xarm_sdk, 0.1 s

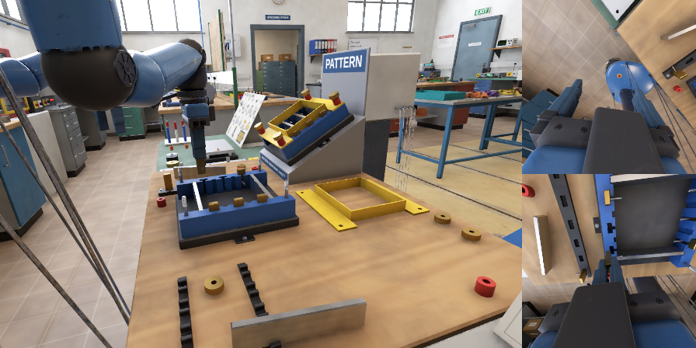R 379 -49 132, 0 0 -100, -50 -87 0, 9. L 337 299 175, 0 0 -100, 0 -100 0, 94. Base. Camera -64 -588 313, 74 58 -34, 60 -80 -4
right.set_servo_cartesian([378.5, -48.5, 131.6, -179.9, 0.2, -30.0])
right.set_gripper_position(83)
left.set_servo_cartesian([336.6, 298.6, 175.4, 179.9, -0.1, 0.0])
left.set_gripper_position(850)
base.move(0.0, 0.0, 0.0)

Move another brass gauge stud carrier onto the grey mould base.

right.set_servo_cartesian([377.3, -54.1, 124.6, -180.0, 0.2, -34.9])
right.set_gripper_position(0)
left.set_servo_cartesian([336.6, 298.7, 175.3, 179.9, -0.1, 0.0])
base.move(0.1, -0.2, 0.0)
